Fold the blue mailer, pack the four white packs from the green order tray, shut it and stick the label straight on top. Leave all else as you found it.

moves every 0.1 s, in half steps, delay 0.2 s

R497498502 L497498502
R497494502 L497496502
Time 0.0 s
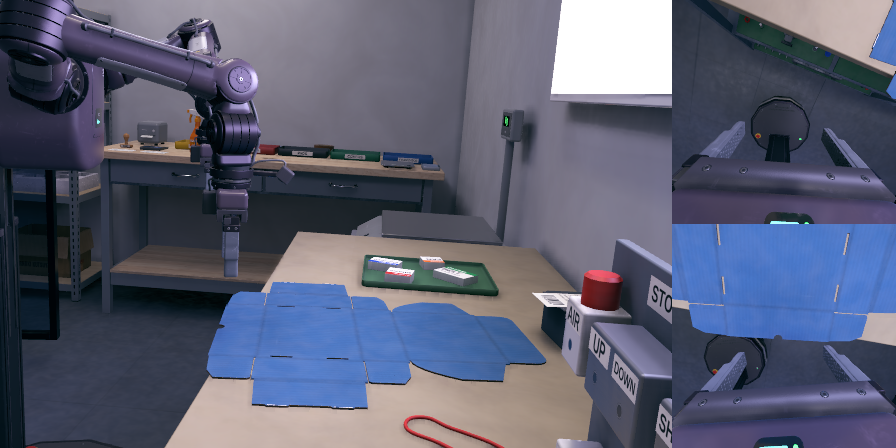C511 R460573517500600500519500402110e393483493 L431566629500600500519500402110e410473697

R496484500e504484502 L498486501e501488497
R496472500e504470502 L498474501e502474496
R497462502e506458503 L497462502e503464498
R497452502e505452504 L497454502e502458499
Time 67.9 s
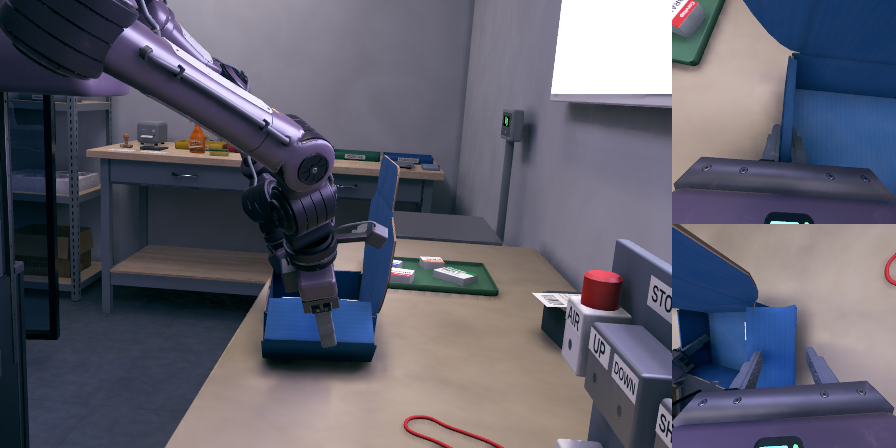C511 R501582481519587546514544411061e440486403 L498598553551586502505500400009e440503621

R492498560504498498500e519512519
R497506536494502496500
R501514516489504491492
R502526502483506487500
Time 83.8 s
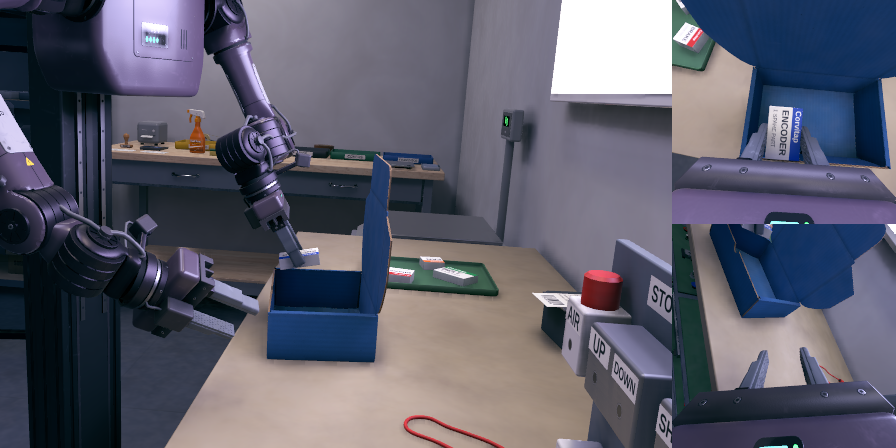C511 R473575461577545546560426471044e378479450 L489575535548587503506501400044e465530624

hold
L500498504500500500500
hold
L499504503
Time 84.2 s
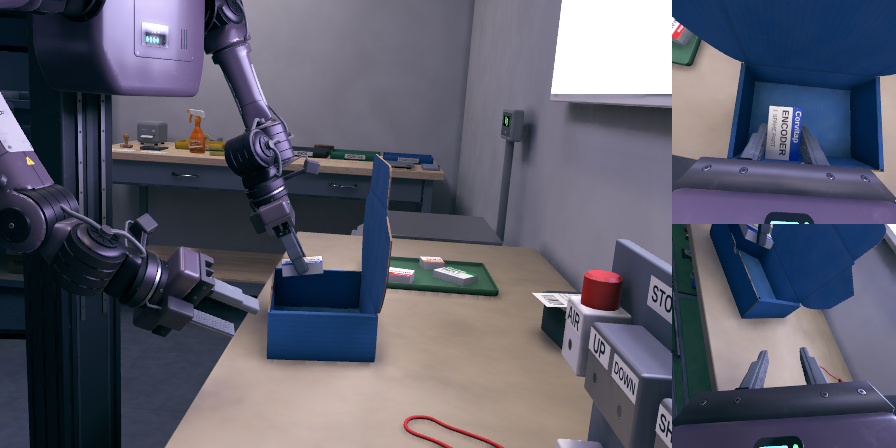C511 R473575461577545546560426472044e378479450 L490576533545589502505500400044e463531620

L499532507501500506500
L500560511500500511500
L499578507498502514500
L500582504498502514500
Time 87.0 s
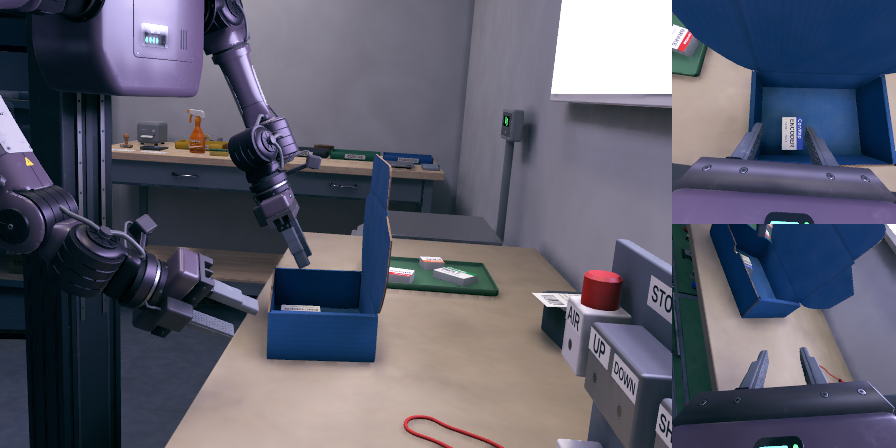C511 R473575461577545546560426471044e378479450 L491574541547588497496499400062e463531628

L525506596500534500500
L536508589500534500500
L545508585501532502500
L559508577502524504500
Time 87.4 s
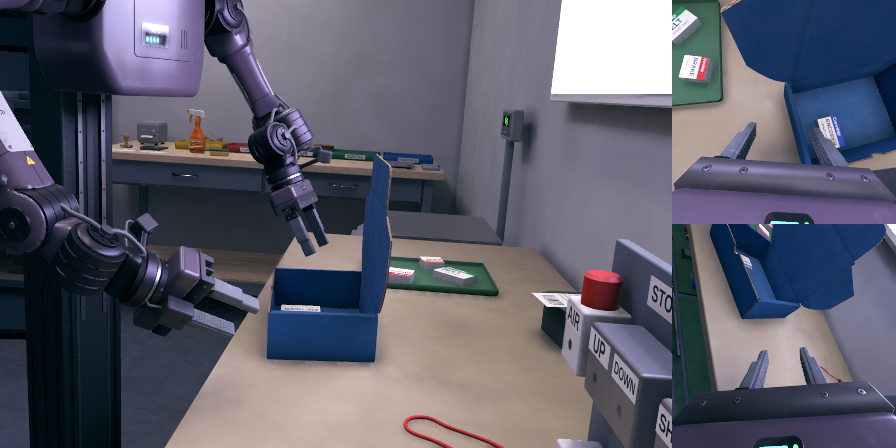C511 R473575461577545546560426472044e378479450 L496575563545588486470500405078e465523654

L568510573503518503500e520438550
L576512562503516503500
L585512554502514505500
L588510550502514505500
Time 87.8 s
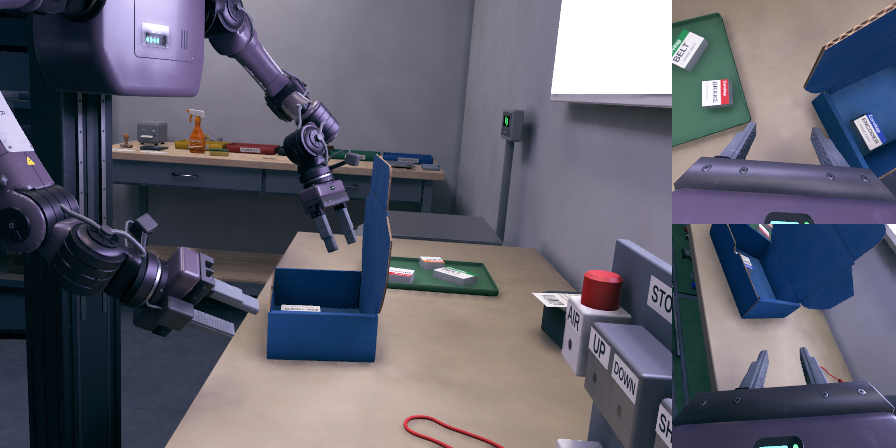C511 R473575461577545546560426471044e378480450 L510577579540589480453501412078e470506671

L589508548502514504500
L587510547503514503500
L587510548503512503500
L587510547502514504500
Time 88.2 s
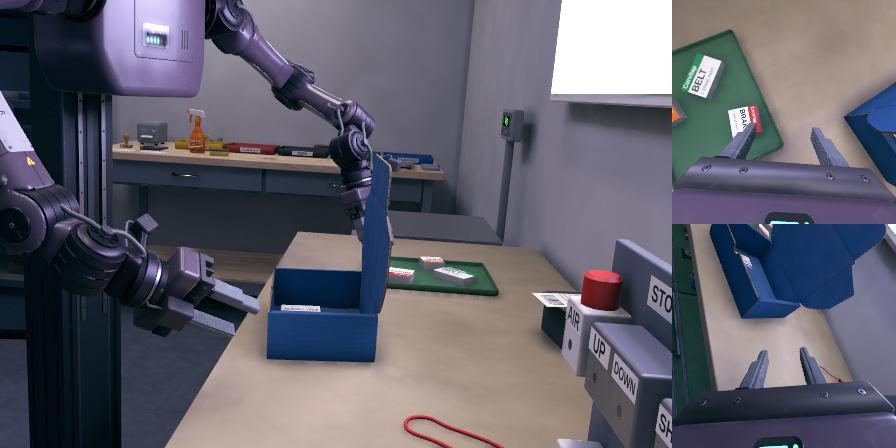C511 R474575461577545546561426471044e378480450 L531580590535591477443501418078e474500674

L588510546502514504500
L589510548503514503500
L587508547503514503500
L584508546503512503500
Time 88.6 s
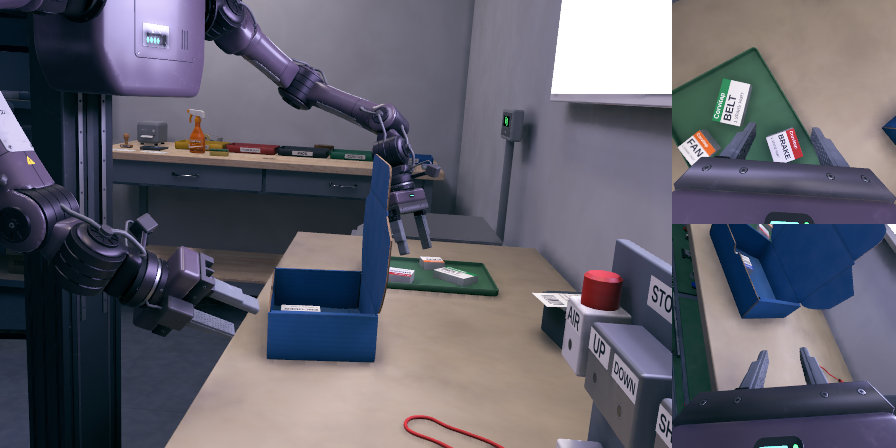C511 R473575461577545546561426472044e378480450 L551582600529592475435500424078e478499670

L578508542503512503500
L556506532503508503500
L533502520503504501500
L514500511
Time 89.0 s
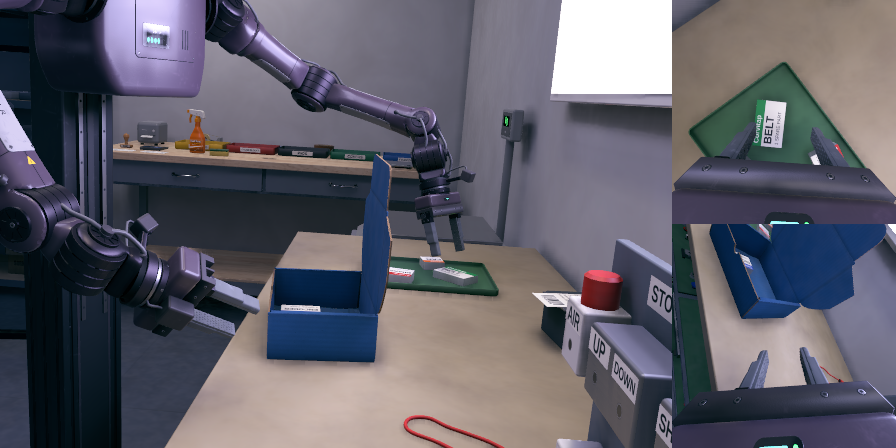C511 R474575461577545546561426472044e378479450 L569584609524594475428500431078e486499660

L502498505
L497498503500500500500
hold
hold
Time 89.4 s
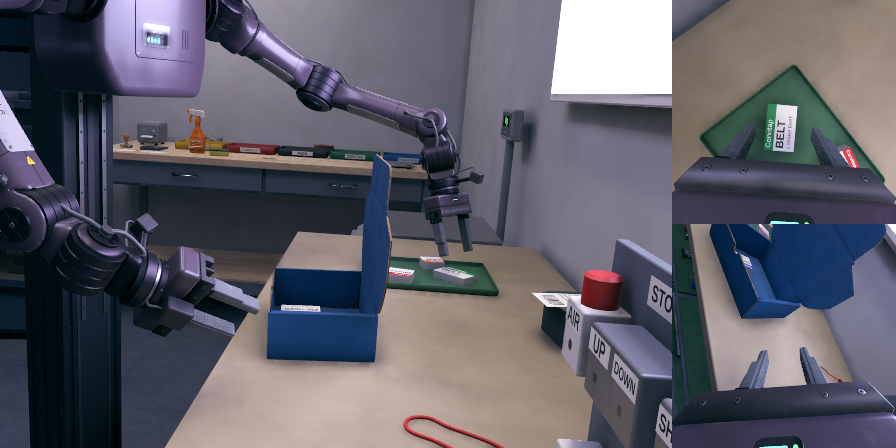C511 R473575461577545546560426472044e378479450 L572585611523594475427500432078e490499656

hold
hold
hold
L497498499
hold
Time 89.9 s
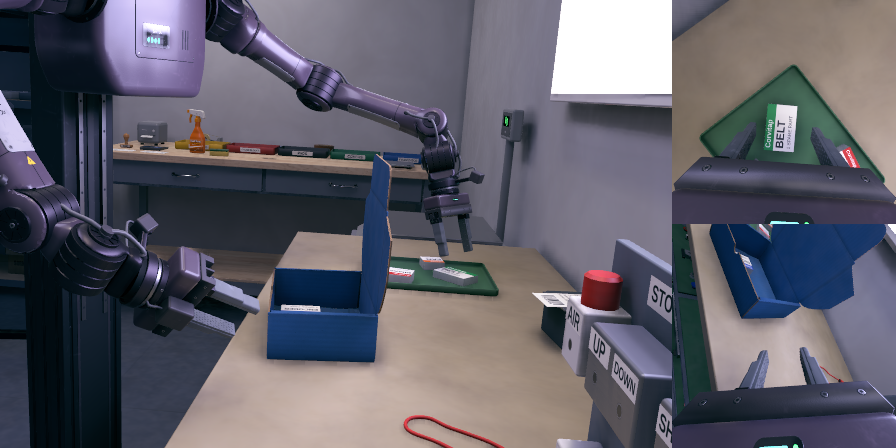C511 R474575461577545546561426471044e378479450 L572585611523594475426500432078e490499656

hold
hold
L498528505
L500556509
L500558504
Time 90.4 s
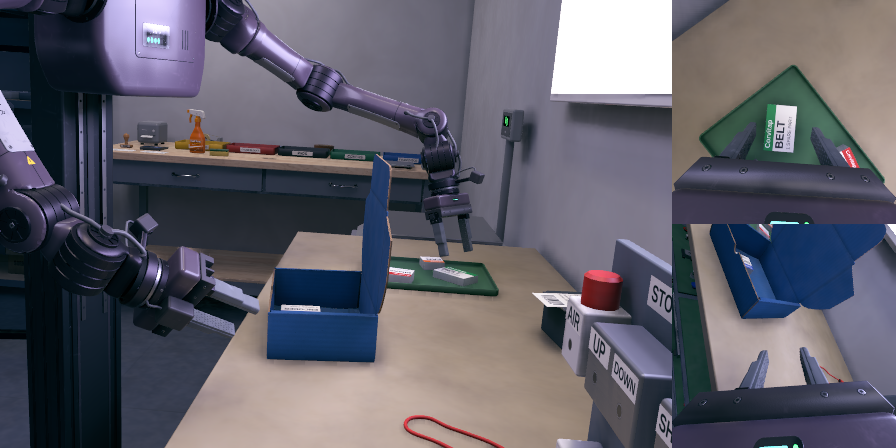C511 R474575461577545546561426471044e378479450 L572585611523594475426500432078e490499656

L501546502499500498460
L498528501499500498460
L496510502502500499460
L496500502
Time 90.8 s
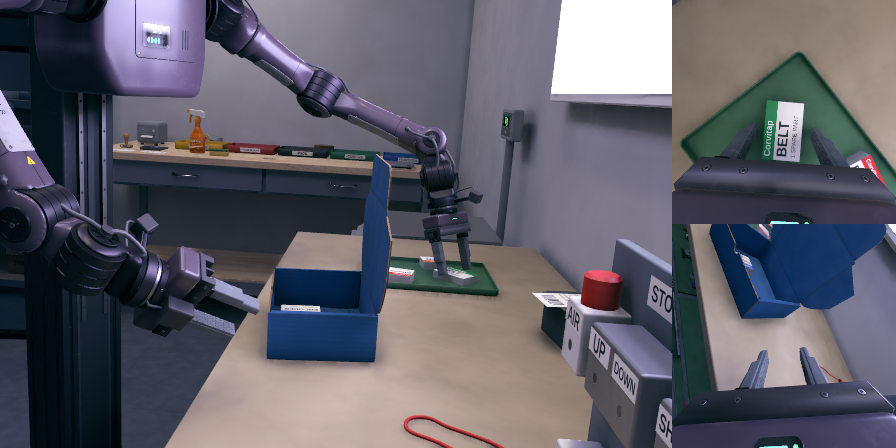C511 R474575461577545546561426471044e378479450 L573597612523594474426500432078e491502649

L496498502
L496498502500500500460
L498498501500500500460
L498498501500500500490
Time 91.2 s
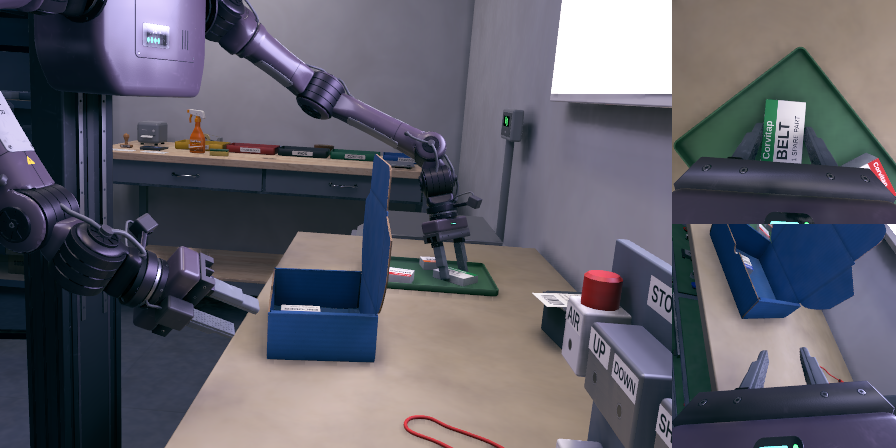C511 R473575461577545546560426472044e378479450 L573599612523594475426500432054e491503649

L496498502500500500490
L496498502500500500490
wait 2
L496470500
L492440497
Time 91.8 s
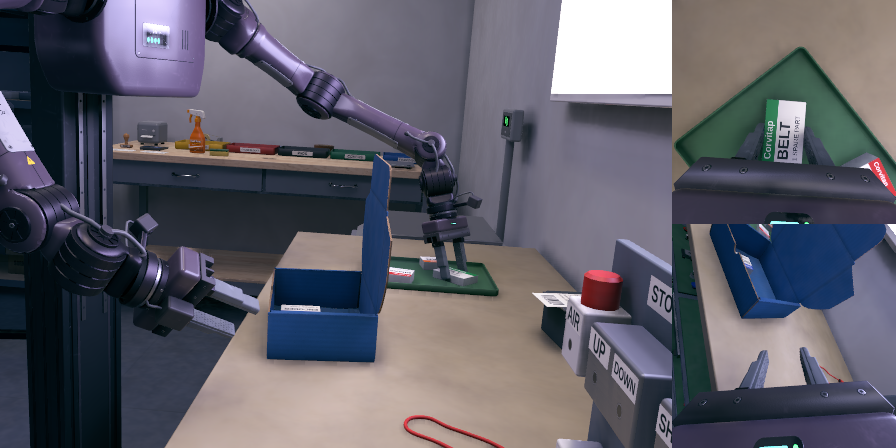C511 R474575461577545546561426471044e378479450 L573599612523594475426500432053e491503649

L474426490497498499500
L451430478497494499500e476480559
L430452466497492497500
L415476457497490497500
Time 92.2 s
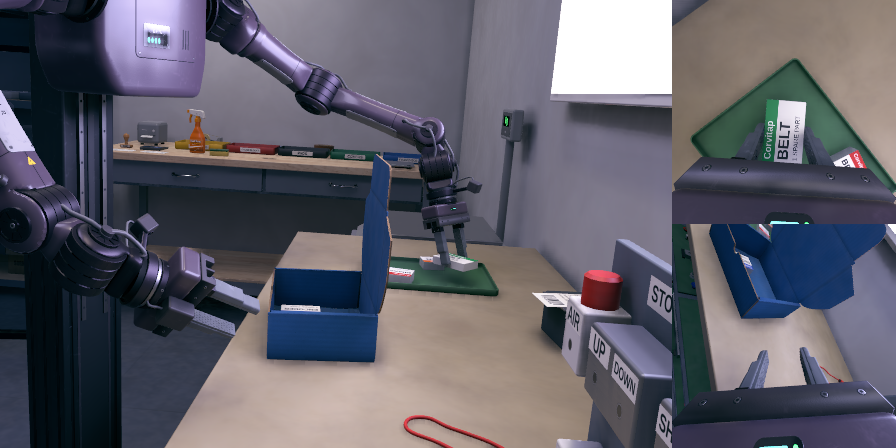C511 R474575461577545546561426471044e378479450 L571588610524594475427500432053e488500657

L411488452497490497500
L410490451497490497500
L411492452497490497500
L410490455497490497500
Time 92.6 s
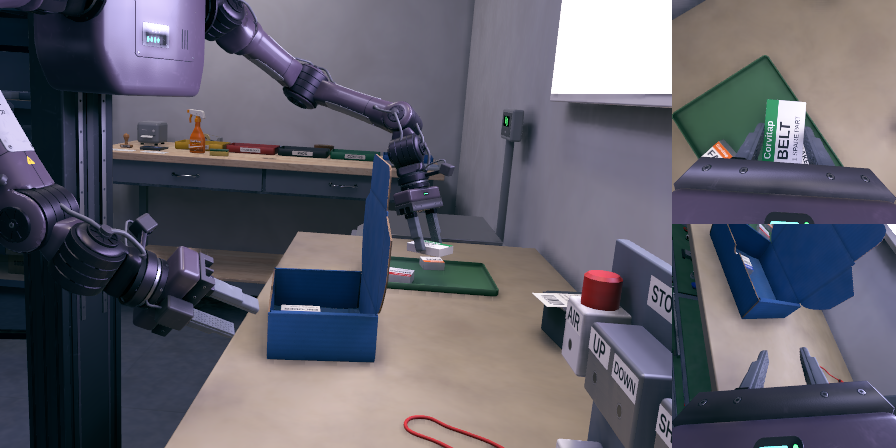C511 R473575461577545546560426471044e378479450 L553581602528593475432501427053e480498669

L409490453496490495500
L410490455496490495500
L410490455497490497500
L411490452497490497500
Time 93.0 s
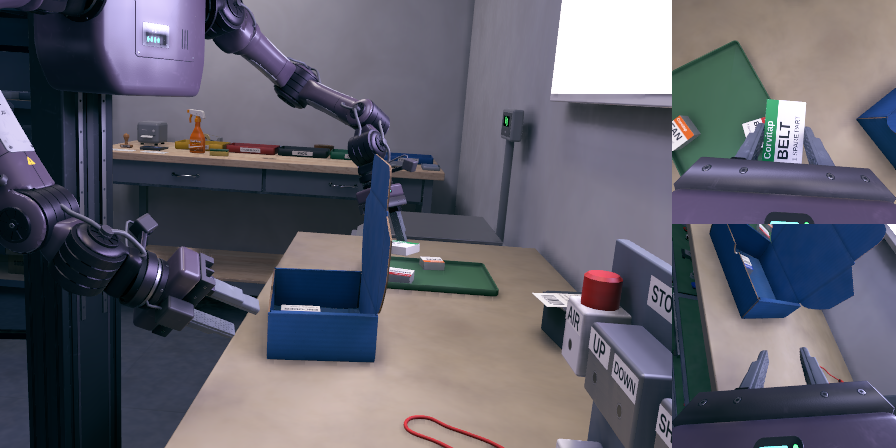C511 R474575461577545546560426471044e378479450 L533579591533591475439501421053e475498674

L414492449497488497500
L416492445497488497500e491540475
L426492437498488495500e493550459
L436494426498486496500e489564441
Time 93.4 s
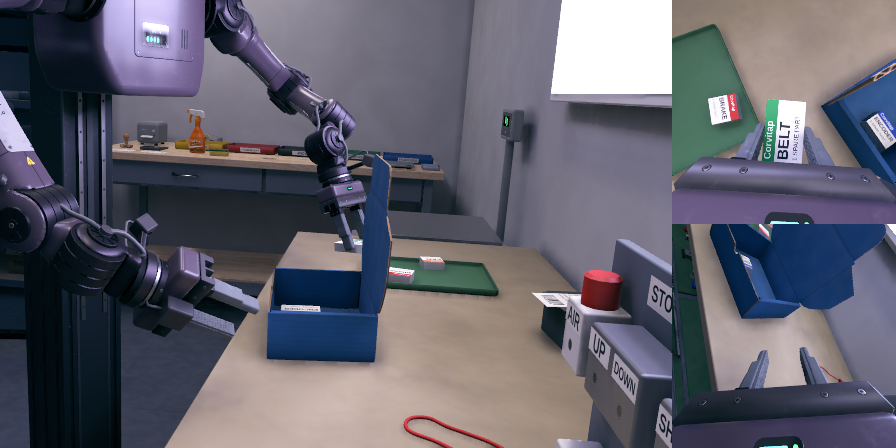C511 R473575461577545546560426471044e378479450 L514577580537590476446500416053e471503673

L447496416497480499500e483576418
L459498413500474500500
L472498407500474500500
L483498404500474500500
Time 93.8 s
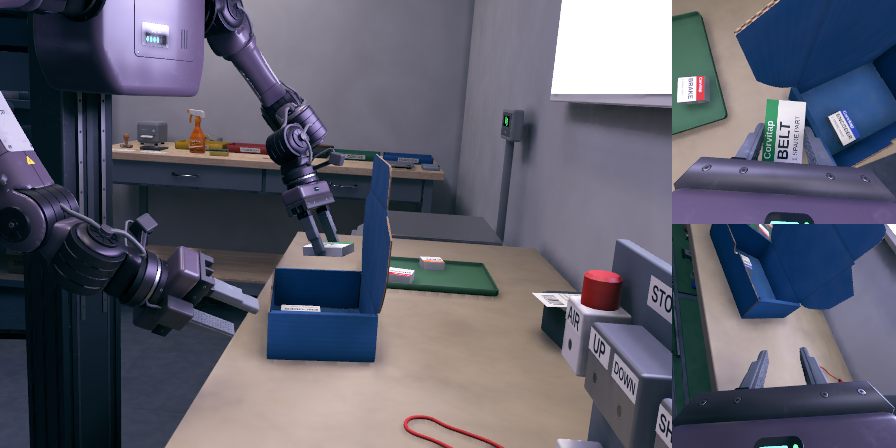C511 R473575461577545546560426471044e378480450 L499576563542588480457500410053e468517660

L488500405500476500500
L490500404498476501500
L492500405498476501500
L491500406500476500500
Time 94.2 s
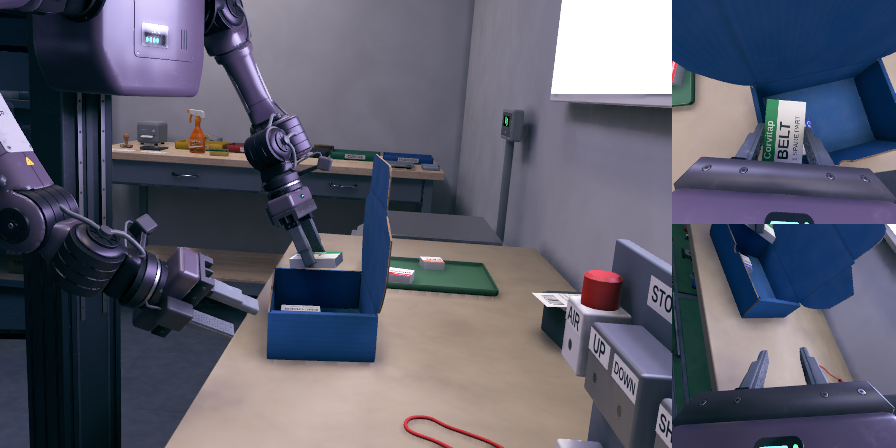C511 R473575461577545546560426471044e378480450 L495576542545589489476501403053e466529635

L489498406500476500500
L490498410498476501500
L493498431498482501500
L495498459497490499500
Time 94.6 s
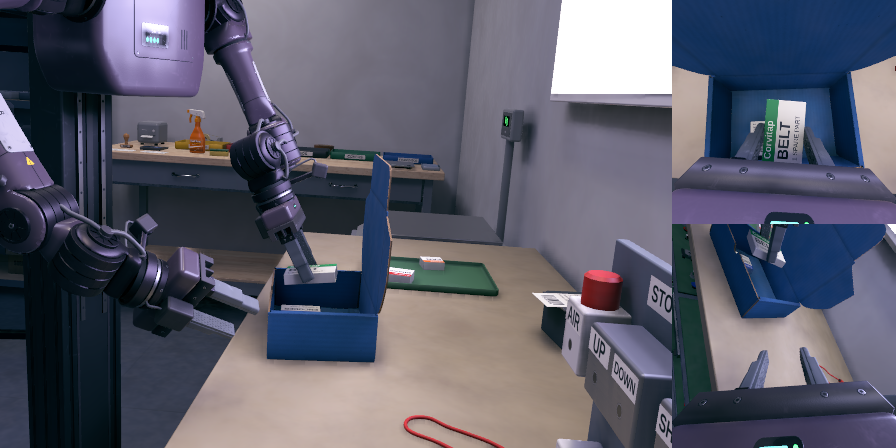C511 R473575461577545546561426471044e378479450 L493576520546589499495501400053e466528610

L497498484497496499500
hold
hold
hold
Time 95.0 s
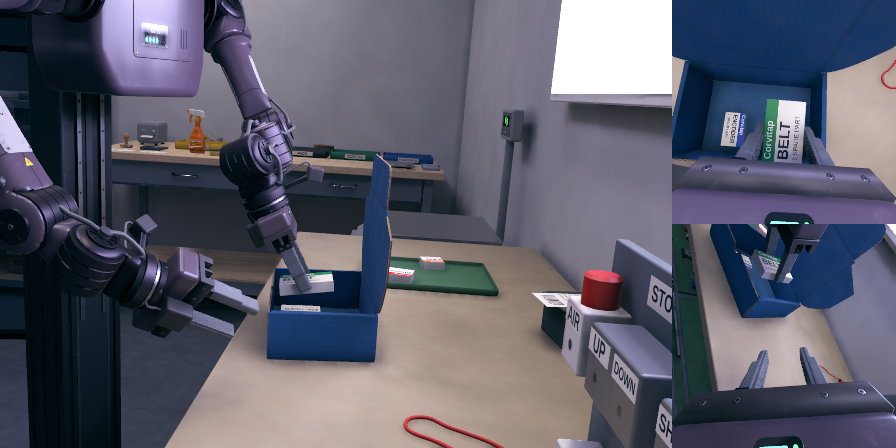C511 R473575461577545546560426471044e378479450 L492576508546589502505500400053e466524597

hold
hold
L501530502501500506500
L501562502499500512500
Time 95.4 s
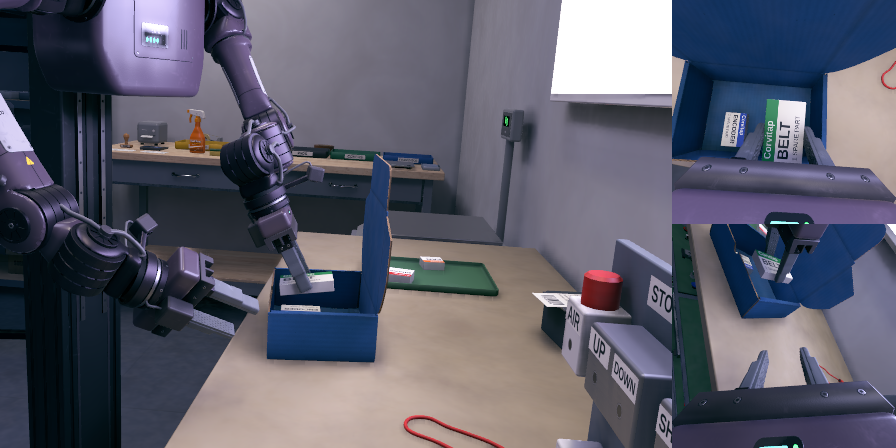C511 R473575461577545546560426471044e378479450 L492576508546589502505500400053e466524597

L499580503498500514500
L499582503498500516500e494494481
L499564503499500512500
L499540503498500505516
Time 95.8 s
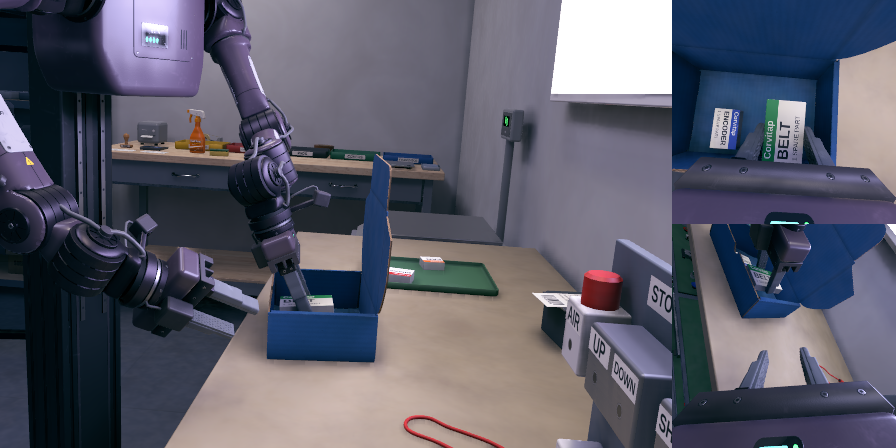C511 R473575461577545546560426471044e378479450 L492588508539592502505500400053e464525596

L499522503
L500508504
L499504503
hold
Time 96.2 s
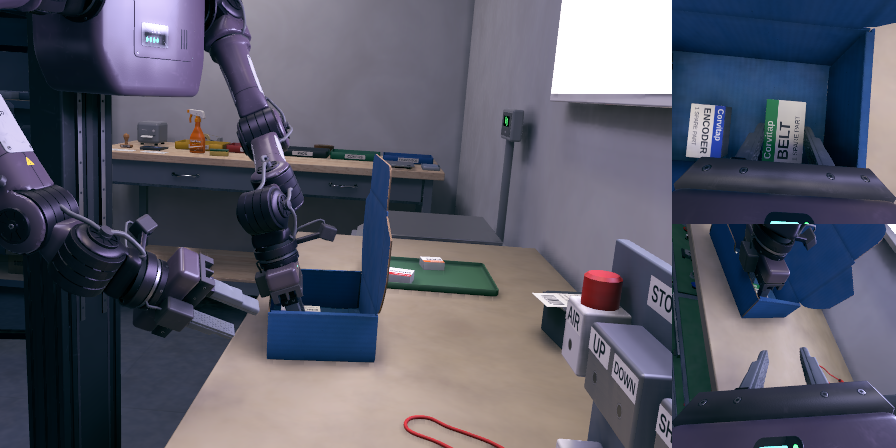C511 R473575461577545546560426471044e378479450 L492599508534594502505500400053e464524594

L499498503
hold
hold
hold
hold
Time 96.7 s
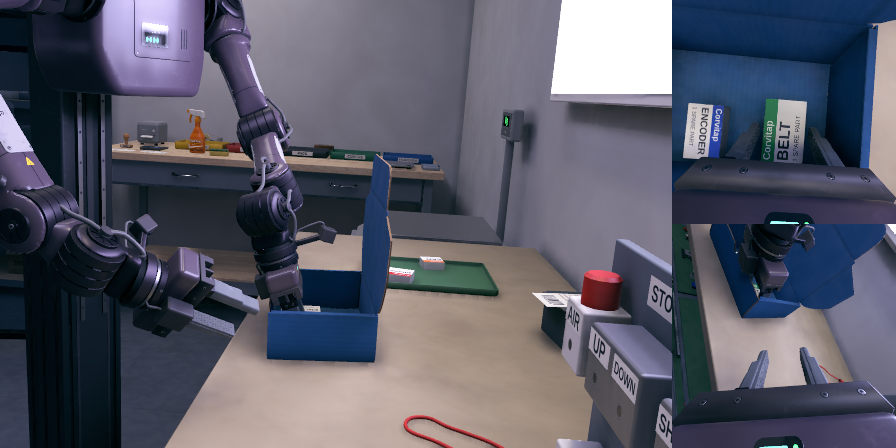C511 R473575461577545546560426471044e378479450 L492600508534594502505500400069e464524593

hold
L500498504
hold
L500498504
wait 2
L499468503500500496500
L499434503501500488500
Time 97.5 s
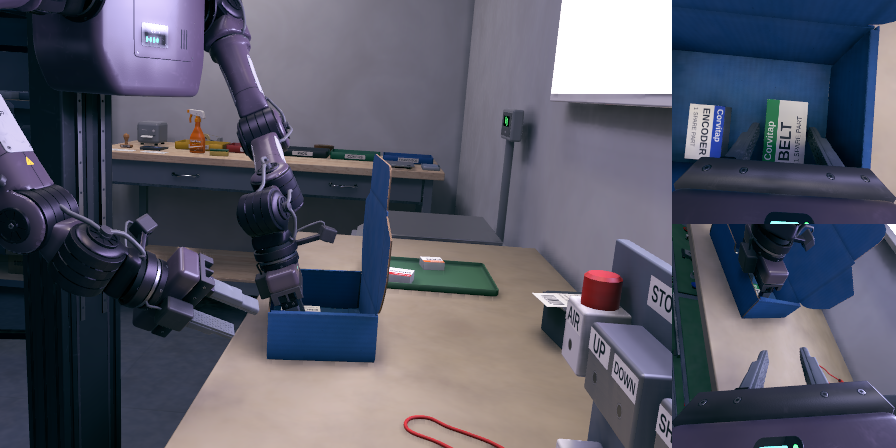C511 R473575461577545546560426471044e378479450 L493600508534594502505500400069e464524594

L499410503501500487500
L498402510500500485509
L489418538501494488500
L479446571501490493500
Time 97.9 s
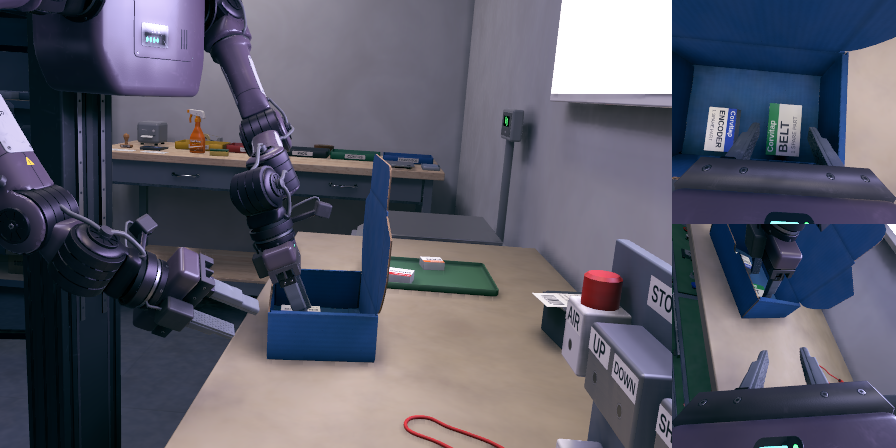C511 R473575461577545546560426471044e378479450 L493587508540592502505500400069e465525596

L479476595499486498500
L485498608499482503500
L498506613499478503500
L515506612499474503500e477514576
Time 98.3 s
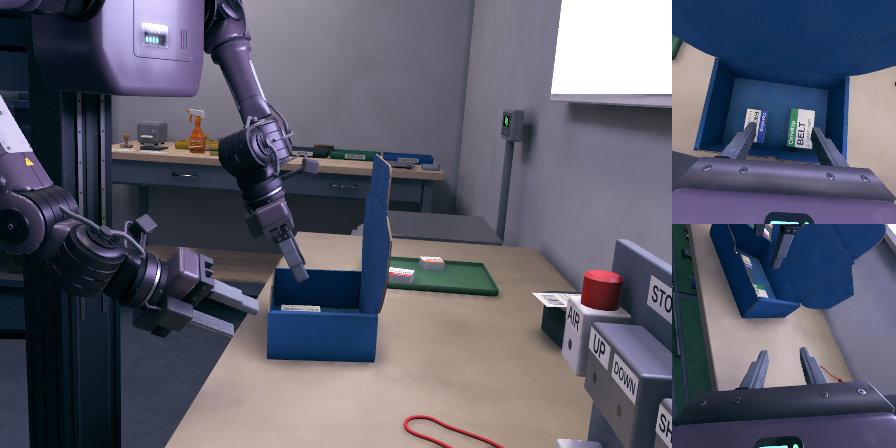C511 R473575461577545546560426471044e378479450 L489575521545589504511499401078e464529609

L530504607499470503500
L538502604499468503500
L542500604501468502500
L544500603501468502500
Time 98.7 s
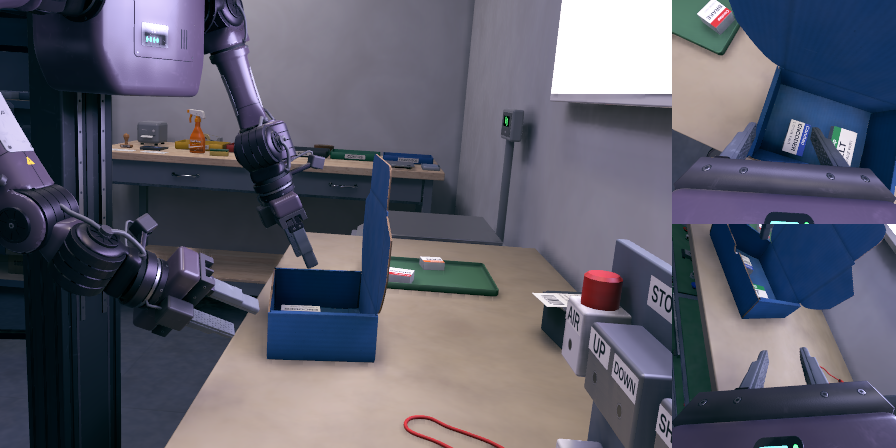C511 R473575461577545546560426471044e378479450 L492575545541590511530498405078e459532628

L544500603498468501500
L542500604498470501500
L543500601501470502500
L543500601501468502500
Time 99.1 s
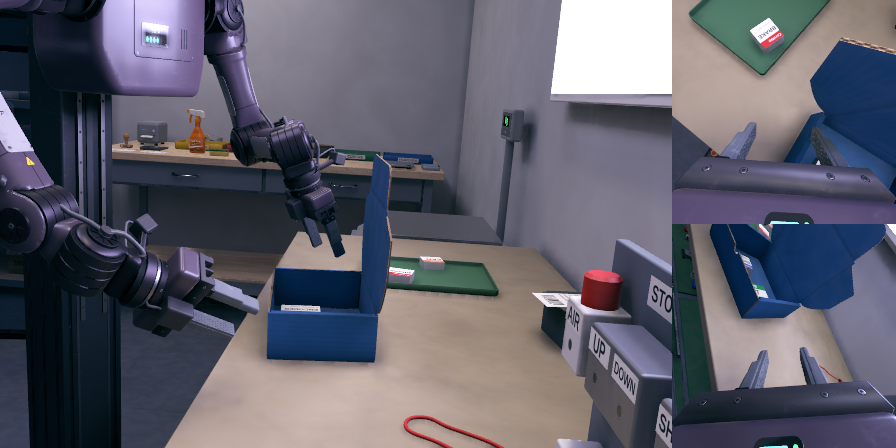C511 R473575461577545546560426471044e378479450 L502576568536591520553498415078e453532642

L543500601498468501500
L542500599498470501500
L544500599498470501500e473504499
L548502592498466501500
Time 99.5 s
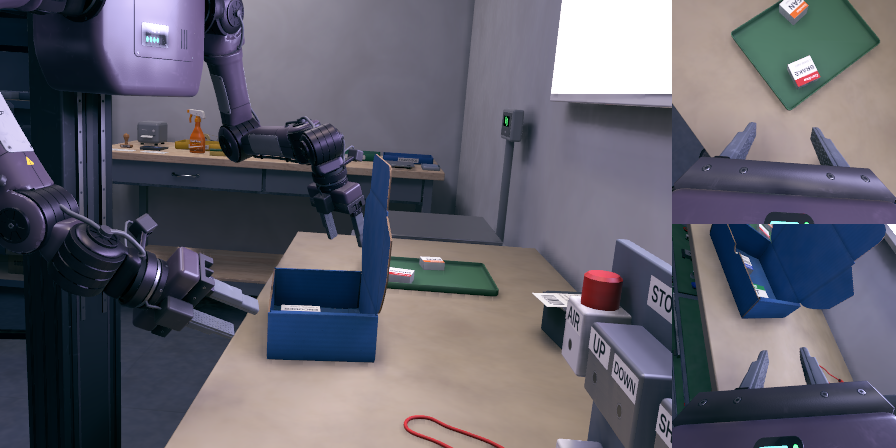C511 R473575461577545546560426471044e378480450 L512576590529592527571498430078e445531650

L554508572499464503500
L560516546499464503500
L572526505498468501500
L577532472496474502500
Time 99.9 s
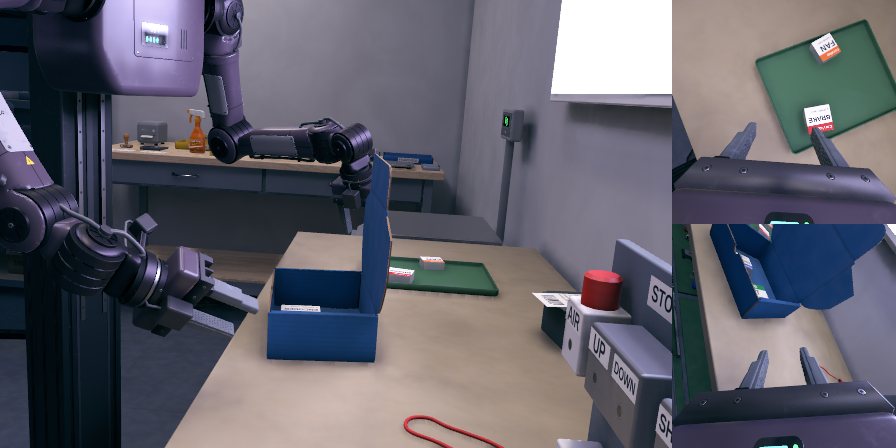C511 R473575461577545546560426471044e378480450 L523577610519593532587499450078e441532648

L564528456496482502500
L542520457498488501500
L519508474
L504500494
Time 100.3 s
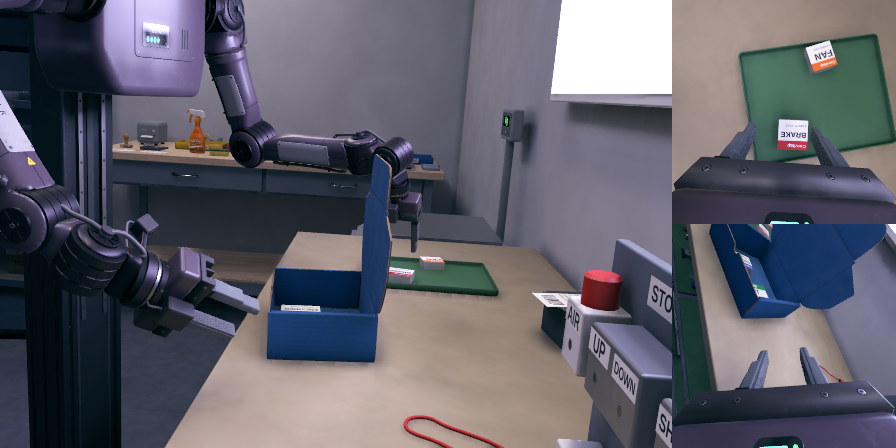C511 R474575461577545546561426471044e378480450 L538584606510594533595500470078e456532637

hold
hold
hold
hold
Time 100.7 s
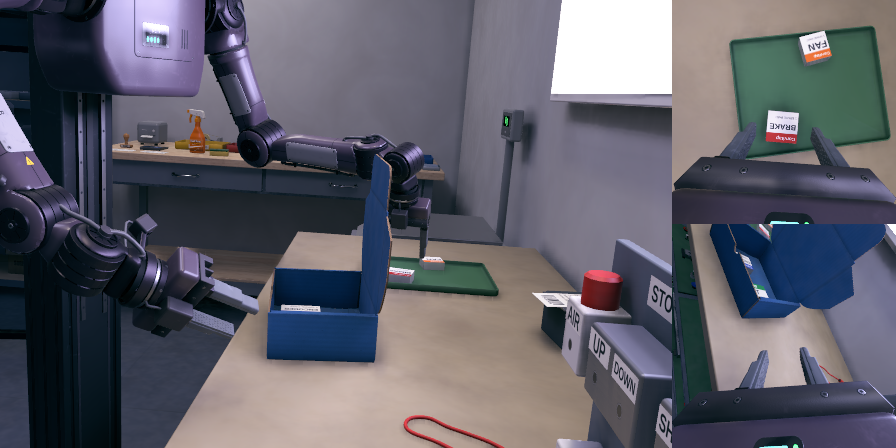C511 R473575461577545546560426471044e378479450 L541585603510594533596500472078e459531634

L500500500
L500500500
hold
hold
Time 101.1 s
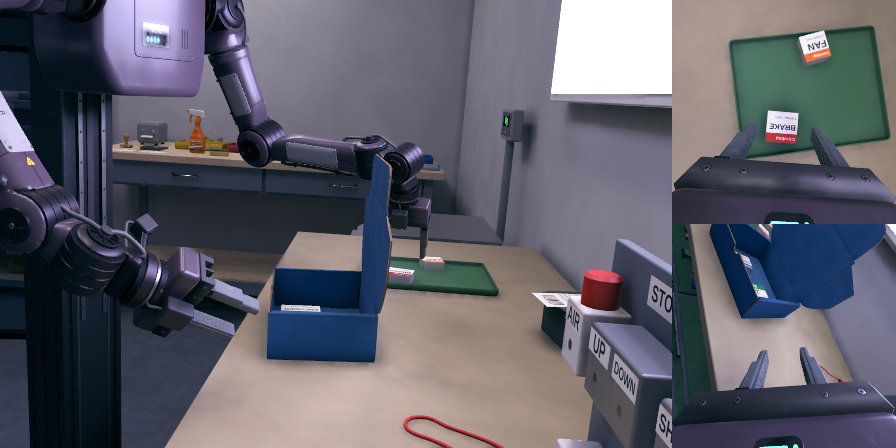C511 R474575461577545546561426471044e378479450 L541585603510594533596500472078e459531634

hold
L500530504
L499558507
L499560507
L499546503500500500460
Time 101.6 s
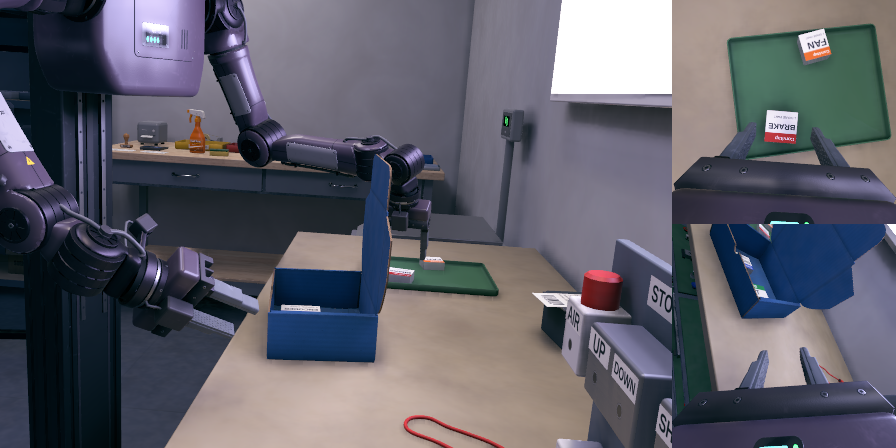C511 R473575461577545546560426471044e378479450 L541588603510594533596500472078e460531634

L499528503500500500460
L498512501499500498460
hold
L497500503500500500460
